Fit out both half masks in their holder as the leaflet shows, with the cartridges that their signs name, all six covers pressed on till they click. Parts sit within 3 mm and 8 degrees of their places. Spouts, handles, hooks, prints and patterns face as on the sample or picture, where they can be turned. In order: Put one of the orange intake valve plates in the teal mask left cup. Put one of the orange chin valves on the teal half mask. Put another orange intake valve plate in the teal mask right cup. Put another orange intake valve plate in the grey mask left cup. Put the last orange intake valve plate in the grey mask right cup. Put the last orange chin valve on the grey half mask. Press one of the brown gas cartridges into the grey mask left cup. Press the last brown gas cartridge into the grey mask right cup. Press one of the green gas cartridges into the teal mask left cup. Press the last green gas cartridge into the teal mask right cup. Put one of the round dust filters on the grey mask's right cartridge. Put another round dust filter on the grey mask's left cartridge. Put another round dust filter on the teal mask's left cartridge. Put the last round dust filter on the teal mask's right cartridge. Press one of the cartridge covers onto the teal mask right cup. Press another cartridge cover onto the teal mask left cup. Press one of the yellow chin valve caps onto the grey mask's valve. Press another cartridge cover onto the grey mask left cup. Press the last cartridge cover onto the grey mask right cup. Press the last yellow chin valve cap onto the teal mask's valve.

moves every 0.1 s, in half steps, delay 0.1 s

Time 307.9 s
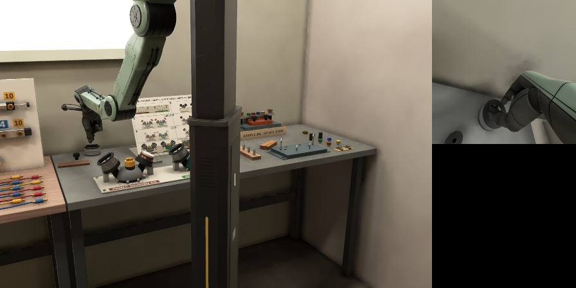C516 R351626713500600500495500600012t520534649i521578650m508552590r487549580e411569617

R502526500t500502500i500497500
R502522500t500505500i500494500
R500516498t500505500
Rt500504500i501494500
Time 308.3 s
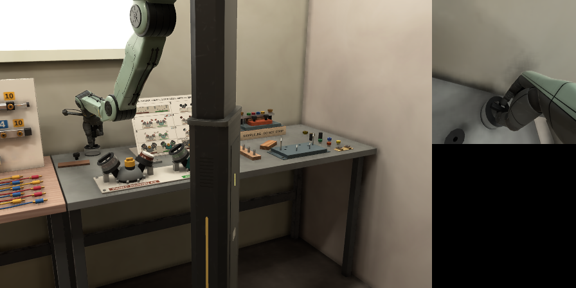C516 R351631714500600500495500600007t520537649i521574650m508552590r487549580e411569617

Rt500504500i501494500
R500504500t500504500i501494500
Rt500499500i501493500
Rt500501500
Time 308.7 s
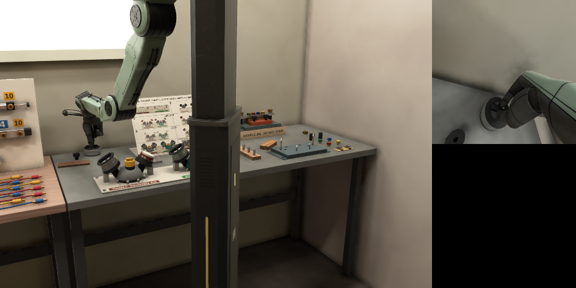C516 R351631714500600501495499600002t520540649i522569651m508552590r487549580e411569617

Rt500505499i501494498m500500499r500500499
R500500498t501511497i501493496m500499496r500500496
R502492498t501512497
R500480500t501512497i501491497m500500496r500500496
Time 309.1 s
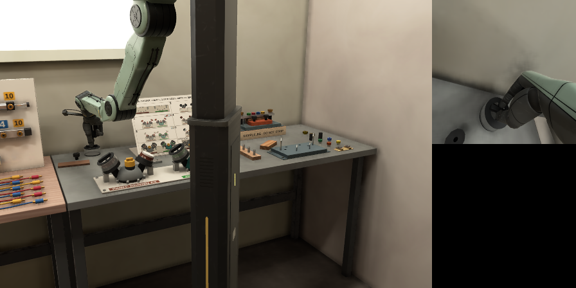C516 R351631713500600500495500600000t519540649i522567650m508552587r487549577e411569617

R500468500i502489497m500500496r500500497
R500466500t501509498m500500496r500500497
R500470500m500500496r500500497
R500482500m500500496r500501497
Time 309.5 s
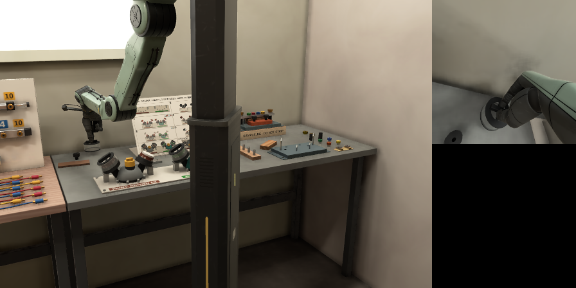C516 R351624713500600500495500600000t519541649i522567651m508552582r487549573e411569616

hold
Rt501510497m500500497r500501497
hold
R500498500m500501498r500501497
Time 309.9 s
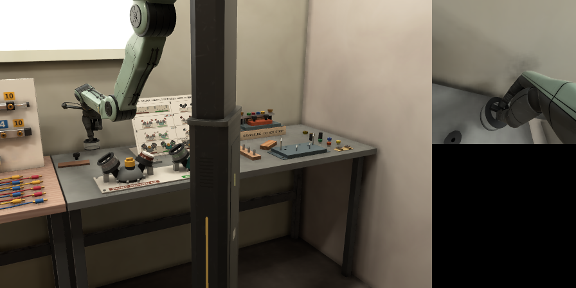C516 R351623713500600500495500600000t519541649i522567651m508552578r487550570e411569616

R504490496
R512480489
R525472481498498502500m500501498r500501500
R537466472
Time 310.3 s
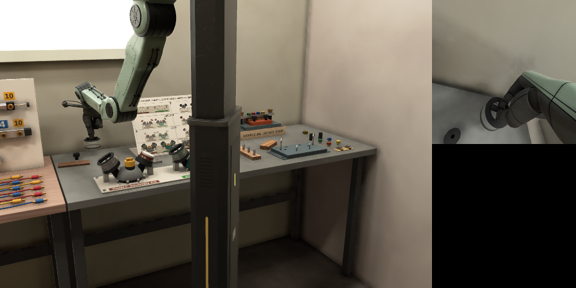C516 R353620712500600500495500600000t519541649i522567651m508553577r487551567e412570615

R548462462498498504500
R558458453496498506500
R566458447494496508500
R570458445492494510500
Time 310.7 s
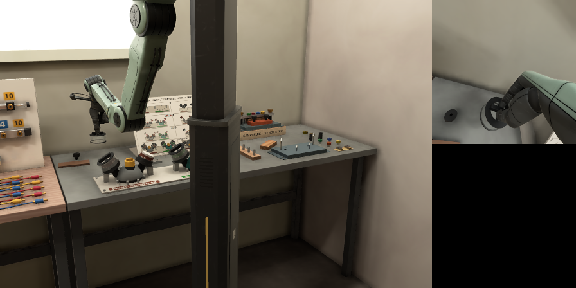C516 R362612704496600499493501600000t519541649i522567651m508554575r487552568e421578608

R573462443493492512500
R575468442493492514500
R579474440491494514500
R581476438491494514500
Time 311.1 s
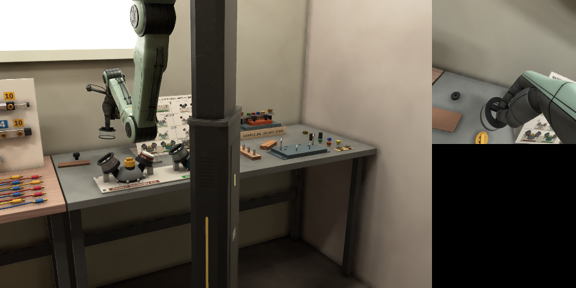C516 R378604692487599495488503599000t519541649i522567651m508554575r487552568e433585599

R581482436491492516500
R581490436491492516500
R583496436493492516500
R583498434493492516500
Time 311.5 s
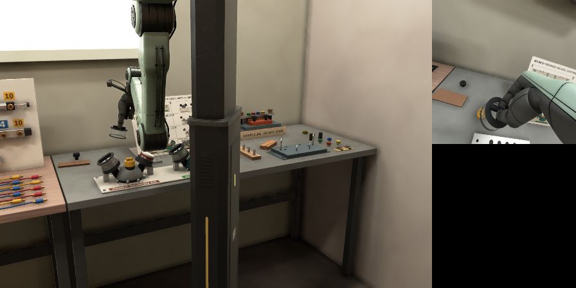C516 R398599676473596488481507598000t519541649i522567651m508554575r487552568e444590587

R583502434493492514500
R583506436493494514500
R579506440493494514500
R575508442493494514500t502510497i501490497
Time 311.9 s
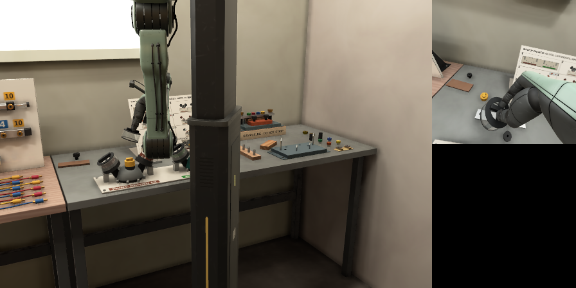C516 R416599661463591483475508597000t519541649i522567651m508554575r487552568e451592571

R573510443495494512500
R571512441496494508500
R565512443496496506500
R558516447496498504500
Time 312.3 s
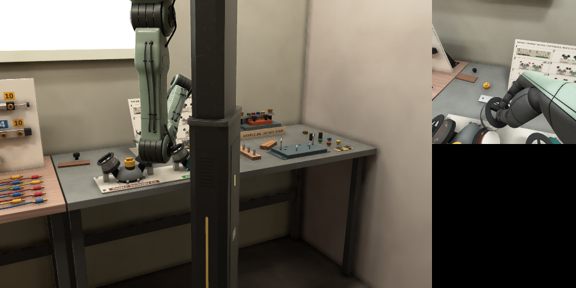C516 R431601648456587479471508595000t520541649i522567651m508554575r487552568e451592560

R542518458
R525520471
R511516483
hold
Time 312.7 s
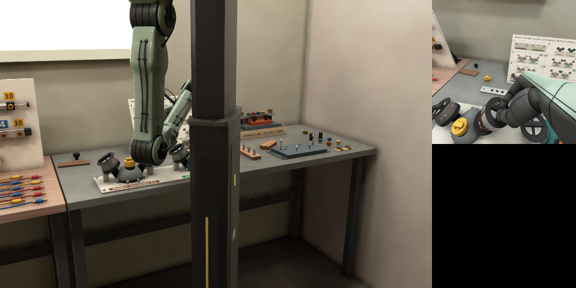C516 R439605640455586478470508595000t520541649i522567651m508554575r487552568e446591554

hold
hold
R500506500
R496514496
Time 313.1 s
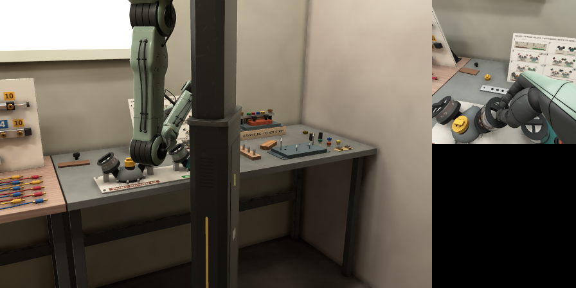C516 R439605639455586478470509595000t520541649i522567651m508554575r487552568e446591553

R492520494
R490524492
R490524492
R490522494502500502500
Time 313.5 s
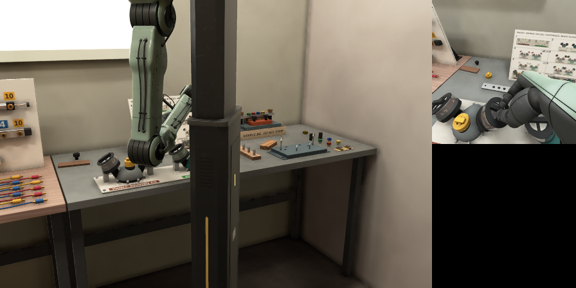C516 R437610638455586478470509595000t520541649i522567651m508554575r487552568e445591550

R490518496
R490516496500500500500
R492514496
R494512498
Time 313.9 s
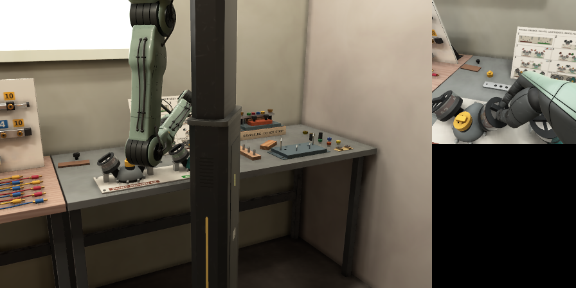C516 R435614637455586478470509595000t520541649i522567651m508554575r487552568e444590546

R492512496
R492516494
R490520492
R488524493
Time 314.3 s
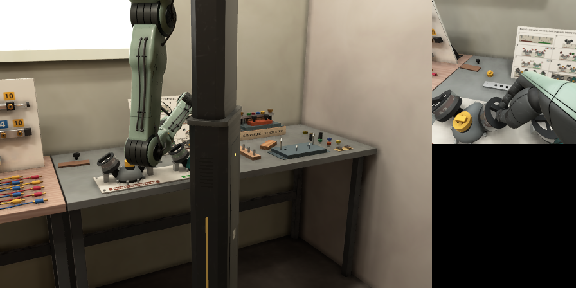C516 R434616637454586479470507595000t520541649i522566651m508554575r487552568e443589545

R488526493
hold
R486526491
R488526493
R490520492
R494512494
